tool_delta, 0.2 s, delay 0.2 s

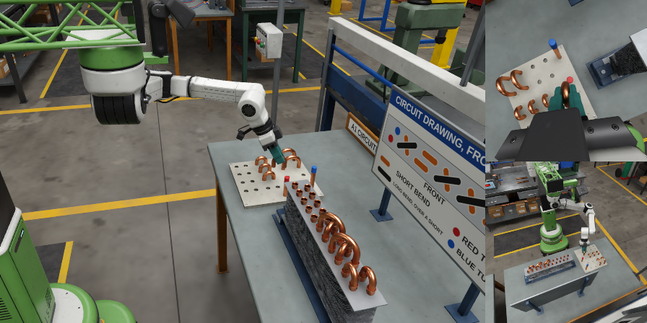R 140 700 1095, 47 88 -2, -4 0 -100, 15. Base. Camera 856, 1 55 84, 100 -2 0

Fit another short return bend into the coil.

R541553465483500531485 B500500500
